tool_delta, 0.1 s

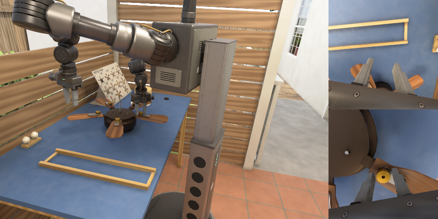R -112 550 1243, 0 100 0, 87 0 50, 37. L -387 371 915, 0 100 0, -85 0 53, 42. Base. Camera 1436, 2 39 92, 100 -6 0

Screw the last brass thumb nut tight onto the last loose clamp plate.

R500500500500500436500 L500500500 B500500500
